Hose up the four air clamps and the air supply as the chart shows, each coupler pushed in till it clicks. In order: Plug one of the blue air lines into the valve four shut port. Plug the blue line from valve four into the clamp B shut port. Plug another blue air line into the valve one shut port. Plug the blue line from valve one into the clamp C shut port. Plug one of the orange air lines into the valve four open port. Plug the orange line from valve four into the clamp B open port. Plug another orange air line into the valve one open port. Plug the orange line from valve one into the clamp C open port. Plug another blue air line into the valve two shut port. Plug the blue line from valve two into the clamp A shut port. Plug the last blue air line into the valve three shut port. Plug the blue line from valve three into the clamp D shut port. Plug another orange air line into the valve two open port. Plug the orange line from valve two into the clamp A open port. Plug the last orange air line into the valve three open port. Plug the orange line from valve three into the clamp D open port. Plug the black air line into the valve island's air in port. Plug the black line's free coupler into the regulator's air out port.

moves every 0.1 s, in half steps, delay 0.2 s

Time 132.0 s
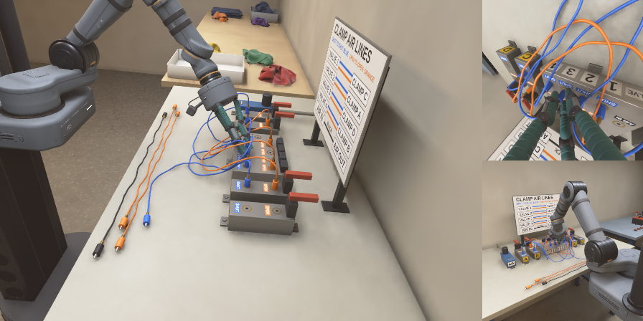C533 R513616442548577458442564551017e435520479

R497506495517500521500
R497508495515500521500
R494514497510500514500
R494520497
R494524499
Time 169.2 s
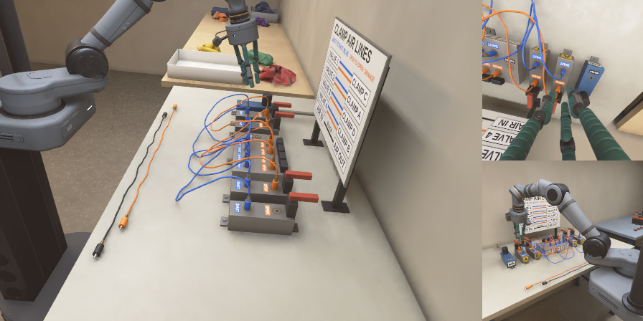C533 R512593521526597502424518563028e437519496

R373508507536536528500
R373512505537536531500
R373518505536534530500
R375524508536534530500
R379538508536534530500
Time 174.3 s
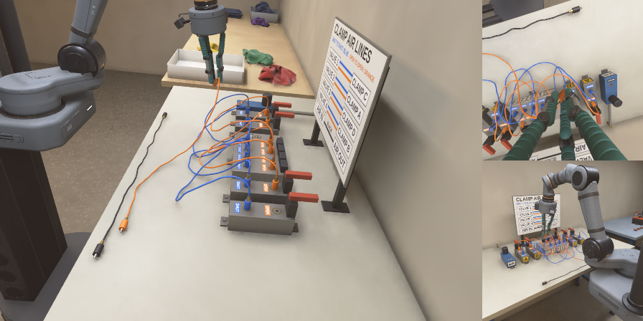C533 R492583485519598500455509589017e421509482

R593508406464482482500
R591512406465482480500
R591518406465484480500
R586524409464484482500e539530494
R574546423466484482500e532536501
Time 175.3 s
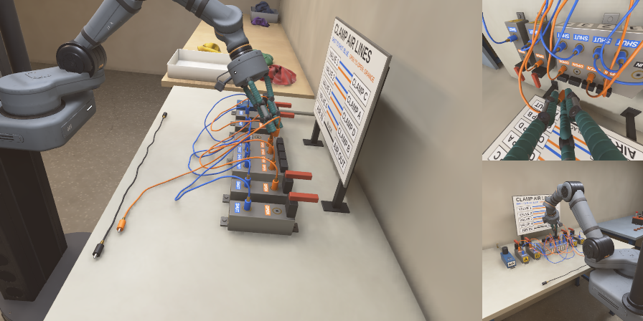C533 R531602442551574455446568550017e440525480

R498530502
R498516500
R498508500
hold
R500502500
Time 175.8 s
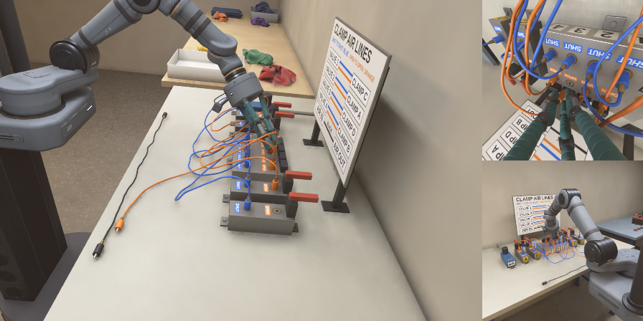C533 R531611442553571453447571547017e441530482

hold
hold
hold
hold
hold
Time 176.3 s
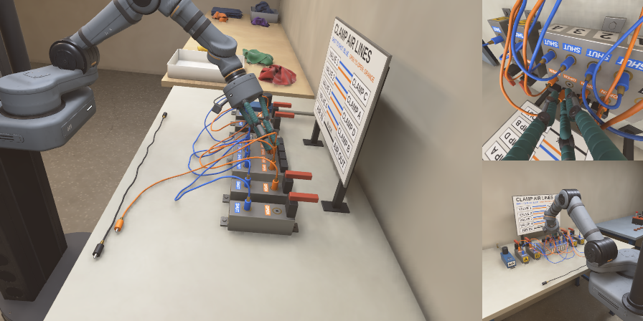C533 R531612442553571453447570547017e441530482

hold
hold
R500506500
R498514500
R498516500
R498516500
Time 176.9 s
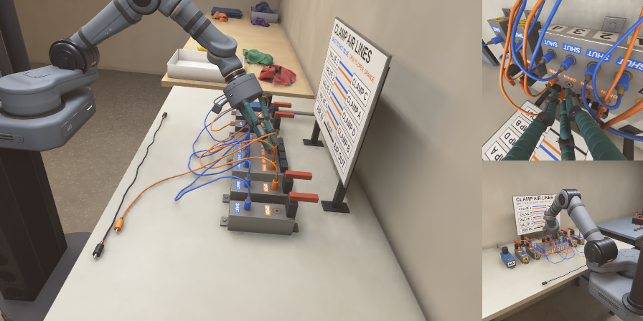C533 R531613442553571453447570547017e441531482

R500514500
R500512498
R500512498
R500512500
hold
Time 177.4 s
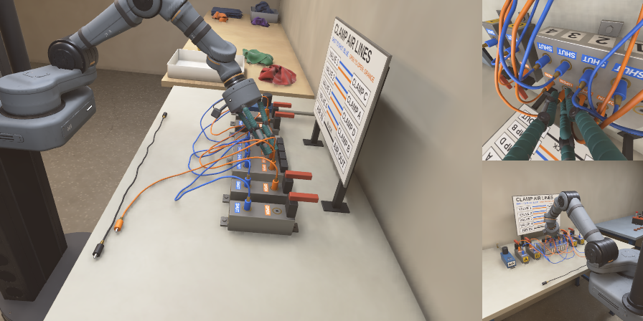C533 R531616442553571453447570547017e442533482

hold
hold
R500508500509498510500
R500506498515500517500
R501508496517500521500
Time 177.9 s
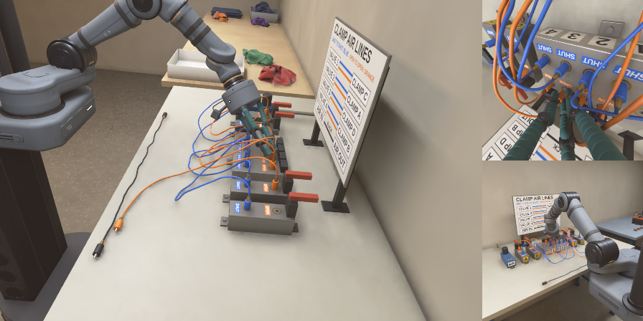C533 R531616442553571453447570547017e443532481

R499508496517500521500
R496508497517500521500
R494510497517500521500
R494516499
R492522501
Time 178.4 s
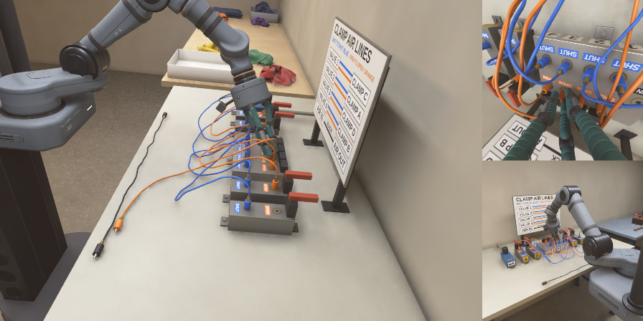C533 R531616442538586467435551557017e451526471

R492526501501502504500
R494530501
R496524497
hold
hold
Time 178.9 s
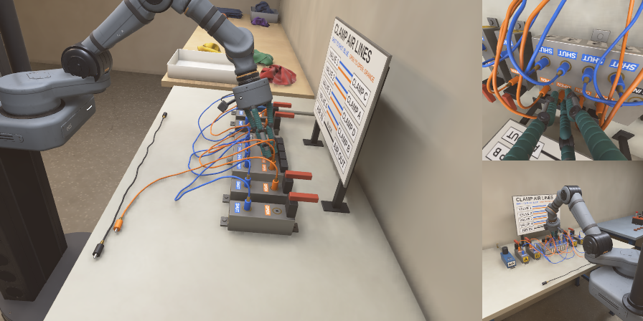C533 R531617442537588469434548558017e452527471

R496508499503500507505
R496498499
R498494500
R498494500500502500500
hold
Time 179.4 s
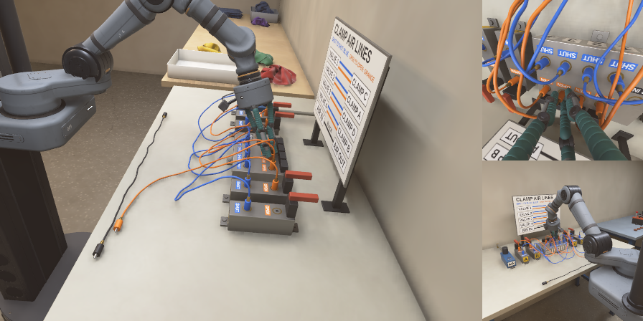C533 R531617442535589470433546558018e452526470

hold
hold
hold
R498496500498500500510
R498498500
R498498500500500500500
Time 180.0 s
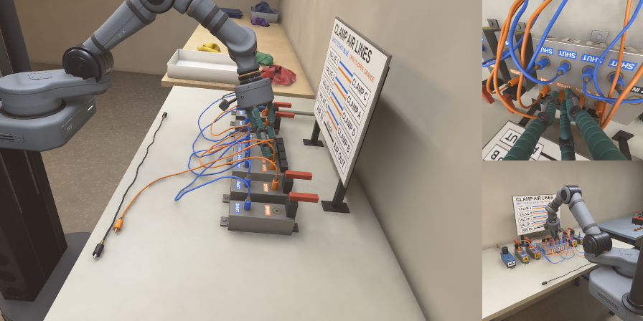C533 R531617442535589470433546559018e452526470

R498496500
R498492500
R498488500
R495470503
R488448508498500502500
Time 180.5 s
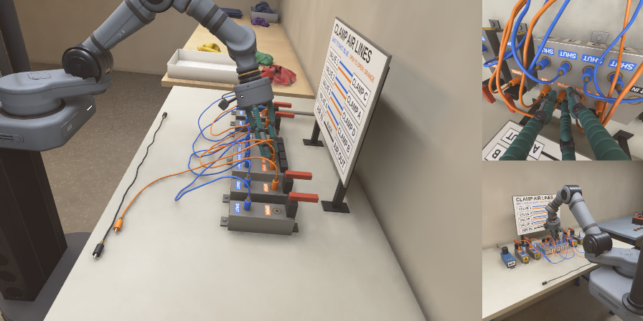C533 R530616442535589470433546558028e451526470

R476422508493500505500
R459408501488500510500
R431420478486500514500
R406444454486500514500
R391470437486502514500
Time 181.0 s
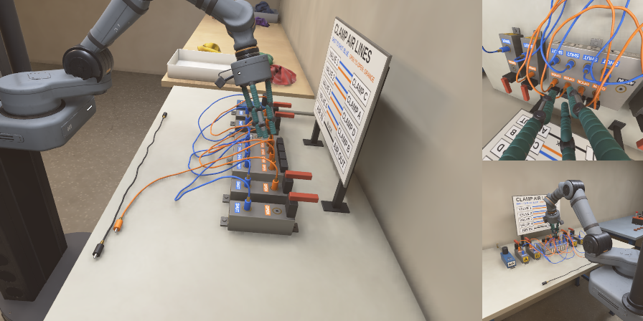C533 R523598443531588465431546555028e441517472

R388486433483502515500e433472503
R386498428483500517500
R384504428483500517500
R385508426483502515500
R388512429483502515500
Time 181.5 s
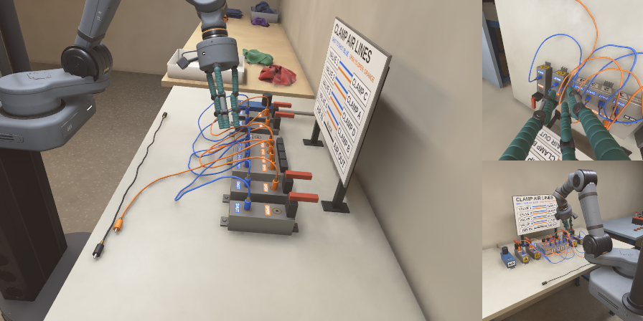C533 R493592427520586453425545549028e422508472

R388518429483502517500
R389524427485502518500
R392534427485502516500
R396546432483502515500
R415566447483500515500e525514484
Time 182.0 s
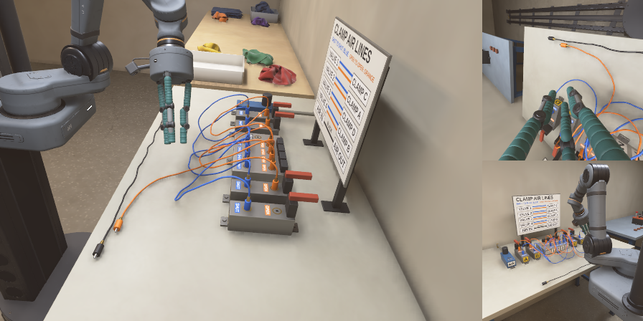C533 R463596407509580441419541543028e411505470

R442586460488500514500e547534473
R465588468490500512500e557548463
R487578469490500509500
R502558474493500505500
R508540479
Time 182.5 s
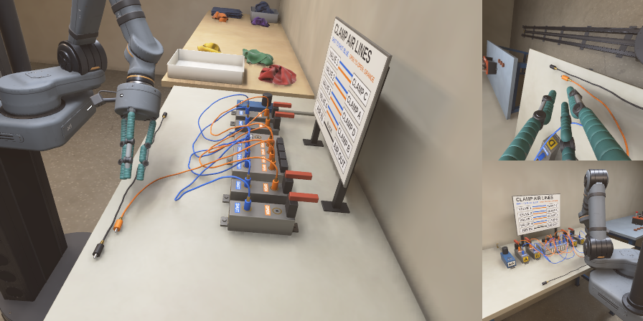C533 R446616394500572431415536538028e421514462

R506522487
R503508494500500500500
hold
hold
R499502484500500500485
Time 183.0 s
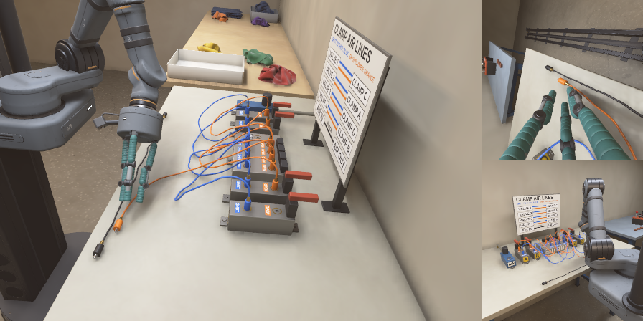C533 R447623389498571429414535537028e426519458

R496502465500498500500
R495502444500496500500
R493502430500496500500
R492508426502496500500
R493512434500494498500
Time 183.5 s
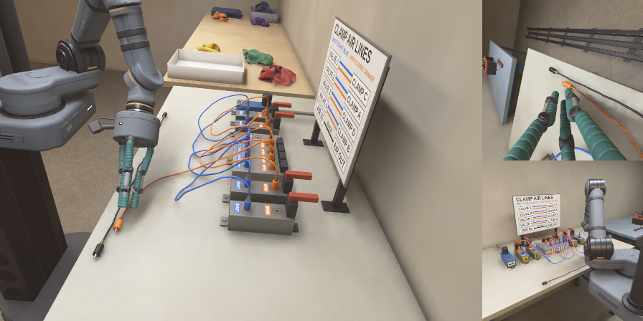C533 R446623380499571429414535536013e426520451

R495524455
R497534481
R503532496500498500500
R502522500
R498510500
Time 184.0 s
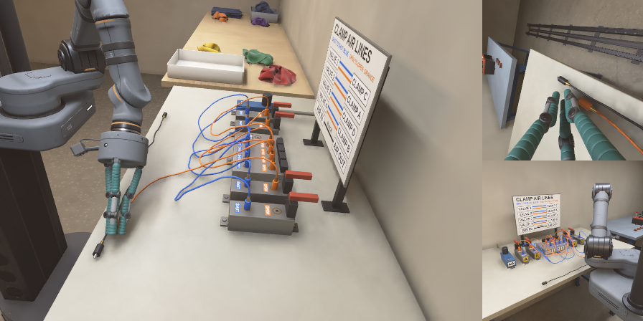C533 R445629368502571429413535533013e426526442

R498502502500500500515
R493500505
R490498511
R491500529
R492502545
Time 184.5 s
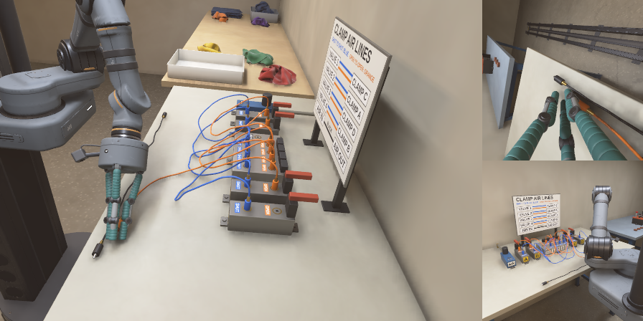C533 R444631368502570429413536533023e425526442

R497504554
R497504552
R499504532
R500506512500500502472
hold
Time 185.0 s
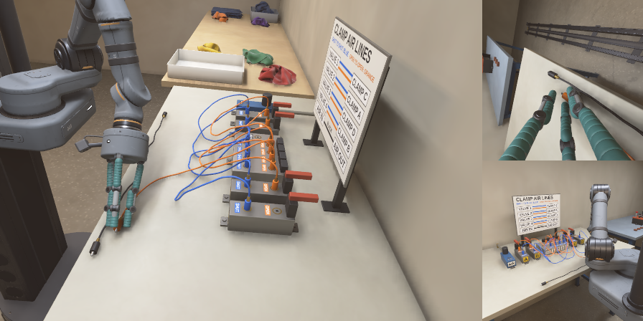C533 R443630378502571430413536533028e424524449

R502508502500500500500
hold
hold
hold
R501482504502502500500
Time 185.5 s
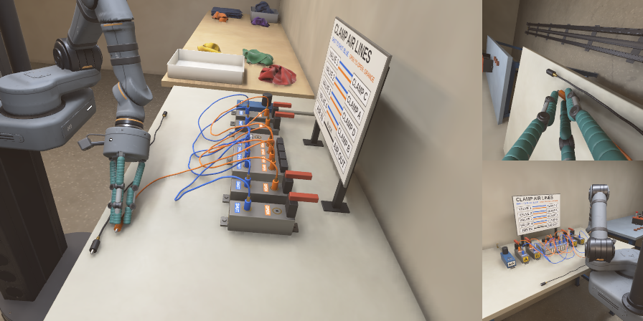C533 R443631379503571429413536533018e425525449

R505460507504502499500
R511438508511506496500
R511428508518512491500
R513432506520512489500
R515440505518512489500
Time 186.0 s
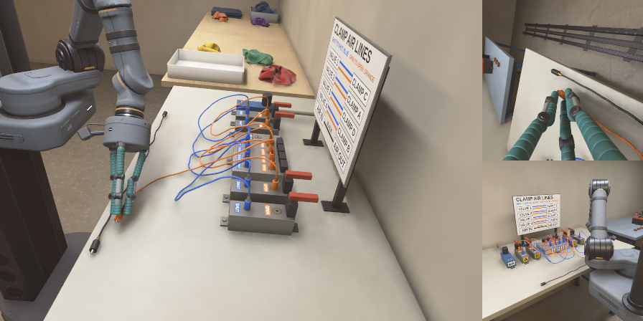C533 R444621381502574433415536538017e421514453

R513442504518512489500
R514442502520512489500
R522438502522512487500
R534434506527514486500
R545432510529516485500
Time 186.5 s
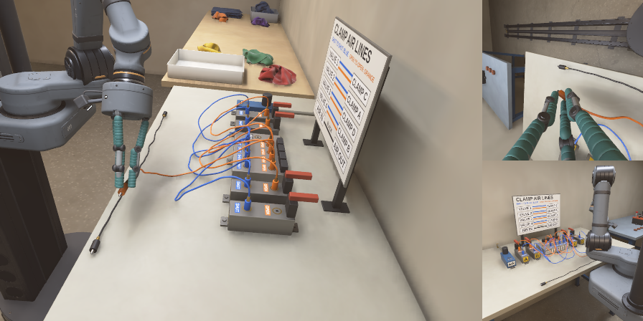C533 R448604382503585447424536554017e413505456

R571434510536520480500
R600440509540524476500
R623456506545524475500
R629474503545524475500
R632488502543524473500
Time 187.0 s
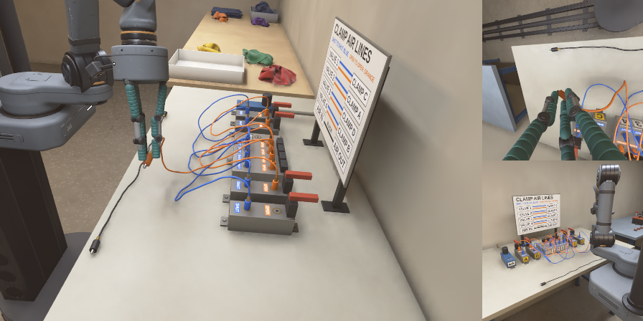C533 R467586385512596474443527577017e419506442

R633498502543526471500
R634506500543526471500
R636510500543526473500
R634518500541526472500
R628528501541526472500
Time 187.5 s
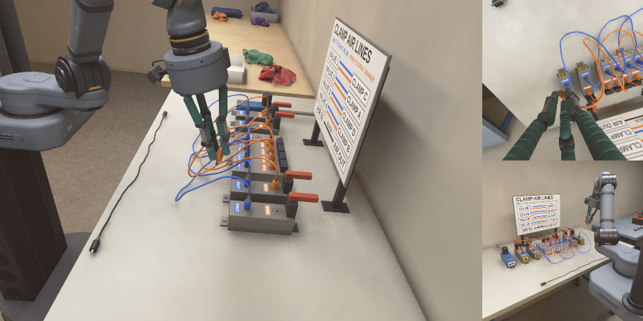C533 R503584385531595509467502594017e438518416

R603550503541526472500
R573574502537526474500
R538582500530522479500
R512578502523516486500
R500562502514510490500
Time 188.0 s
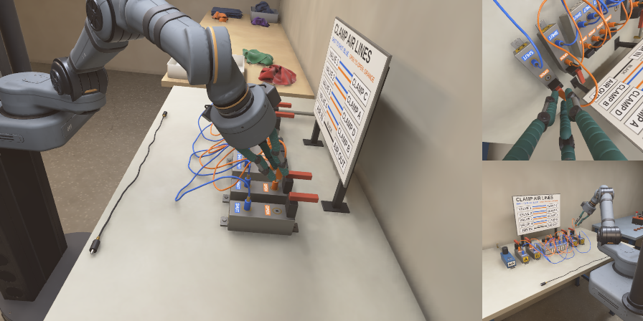C533 R529598385555577531485472595017e448533403

R500546502507506495500
R500526502
R500516502
hold
R500504500
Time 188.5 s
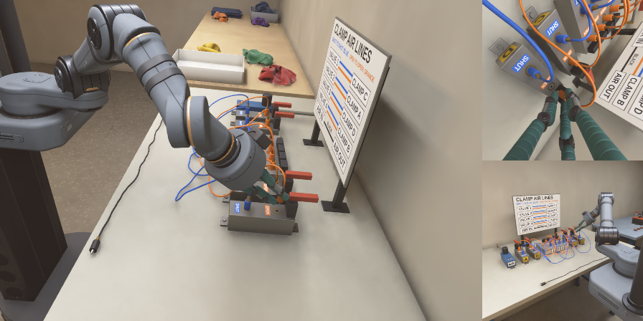C533 R530611385562571534489465593017e448537401

hold
hold
hold
R498508500501500496500
R498516500501500492500
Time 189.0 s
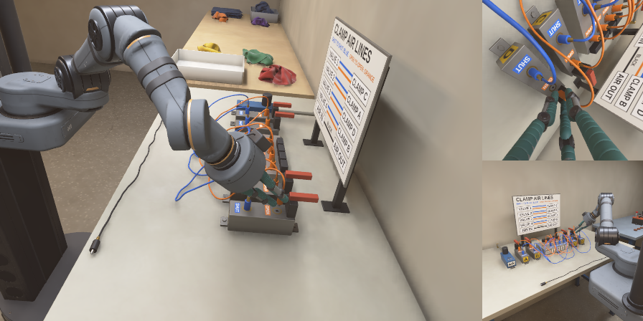C533 R530611385562571534489465593017e448537401

R498518500504500490500
R496516499504500490500
R498514500
R500512502
R500510502
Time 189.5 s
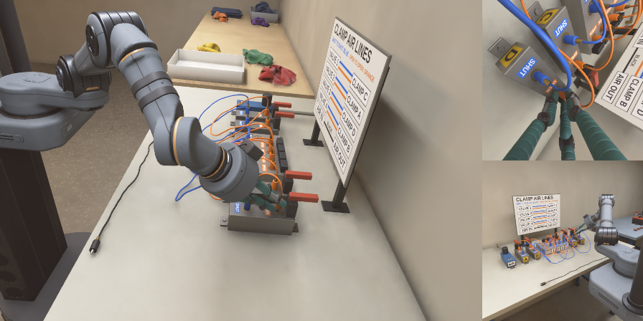C533 R529616385567565535487464592017e447540400

R500510500
R500510500
hold
hold
R500508500492500513500
R498506500486500526500
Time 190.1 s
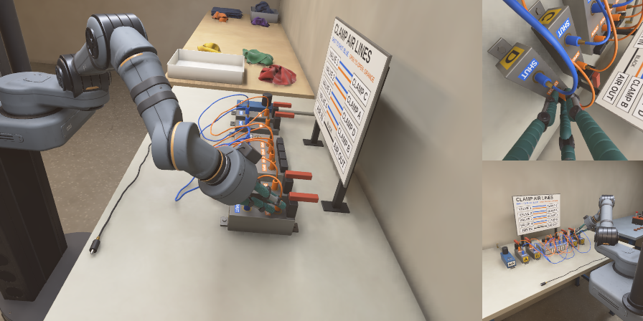C533 R529616385568565535486464592017e447541399

R498506500483500530500
R496506497483500528500
R496508497483500528500
R497512495486502526500
R497518495491502517500
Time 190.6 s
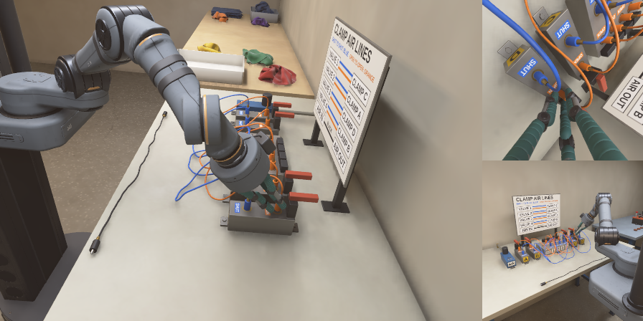C533 R530616385552582526493473596017e452537405

R495524495
R495528495
R495530495
R498522498497500506500
hold
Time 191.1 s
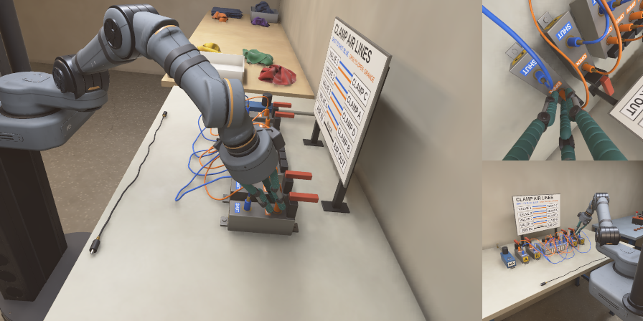C533 R529617385545586522496477597017e454538406

hold
R498510498499500506504
R498498498
R498496500
R498496500
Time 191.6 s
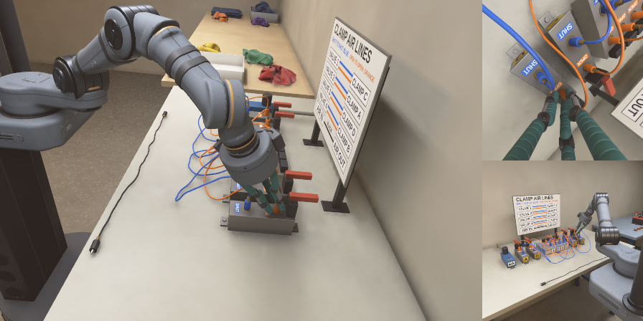C533 R529617385544587522496477597018e454538406

hold
hold
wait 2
R498498500500500500510
hold
hold
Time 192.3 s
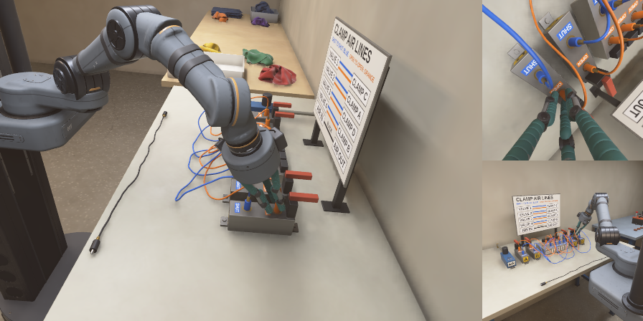C533 R529617385543588521497478597018e454538407

hold
R500498500
R500490500
R495468495498498500500
R487448492496496501500
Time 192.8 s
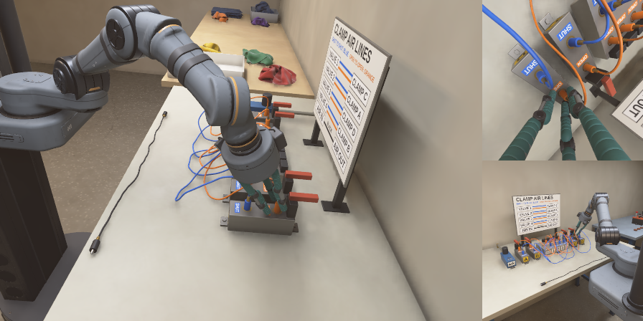C533 R529616385543588521497478597028e454537407

R481434493489490506500
R473426493482484511500
R445426491473478516500
R413434488466472519500
R386454489464470522500
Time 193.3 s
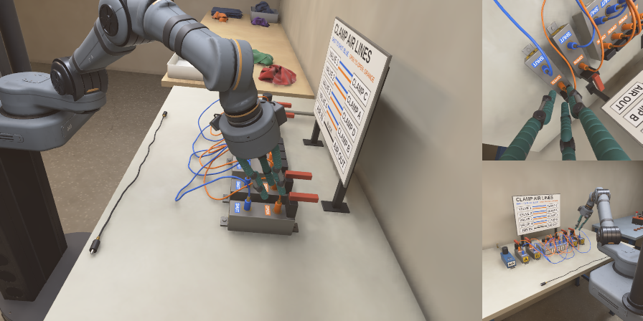C533 R523600383536592515489488599028e449528410

R372474491462468524500
R367492492462468524500
R365500494461468526500e434452582
R365506494461468526500e433462584
R367512496461468526500e429468584
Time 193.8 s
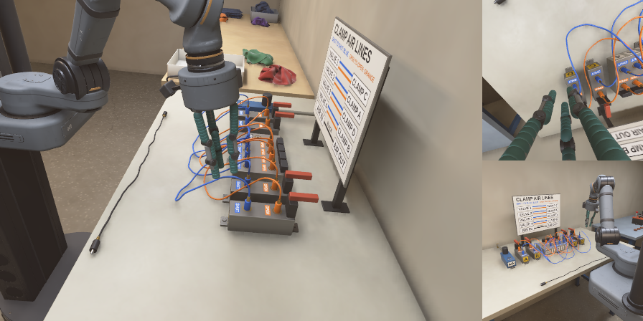C533 R491592381518598488462518591028e431511429

R365518494461468526500e430474582
R369522492464470524500
R373534493464470524500
R383544495464472524500
R421546499472478520500
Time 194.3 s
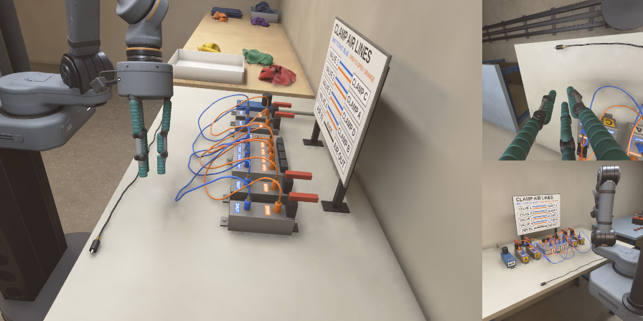C533 R456596379506590457433536565028e412504450

R459542503482486513500
R473544502486490510500e523510506
R475544502488488510500e522518502
R475548502488488510500e515528492
R483558491484488512500
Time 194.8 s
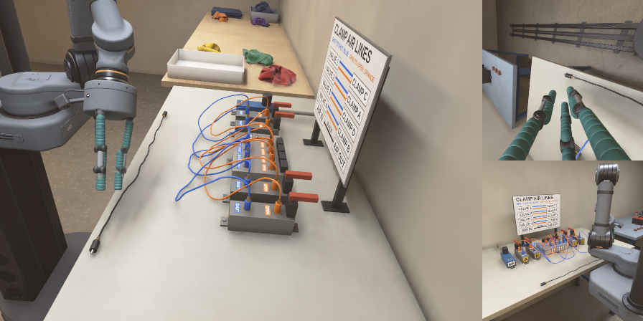C533 R439607377503579439418537544028e413506455

R493566483482488509500e515556472
R505554483487490506500e517552470
R509536485493494503500
R510520489498498502500
R505510497
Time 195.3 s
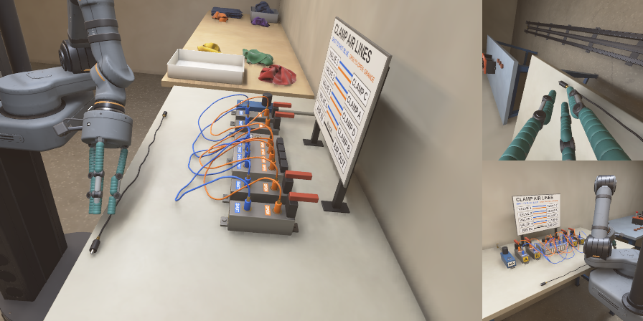C533 R437621373505571430412536530028e417517448

R500502502
hold
hold
R499502496
R495508481
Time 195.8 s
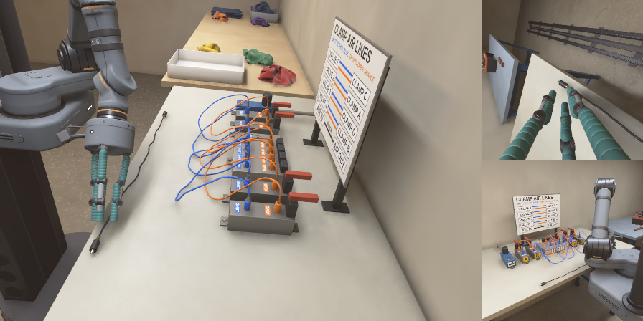C533 R438623372504571430411535530028e418518447

R492514462
R493524456500502500500
R494532463
R497530479
R499524494500500500472
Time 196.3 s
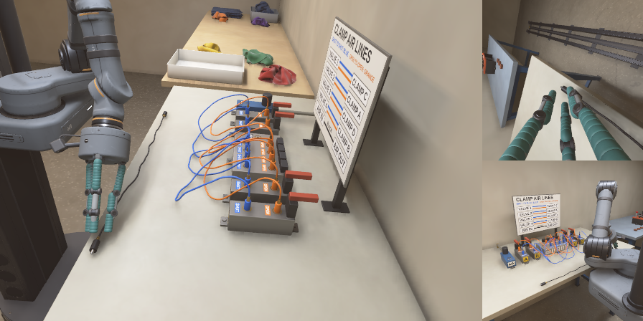C533 R436627365504571430412535531028e419523439

R500512500
R500508502
R496506499
hold
hold
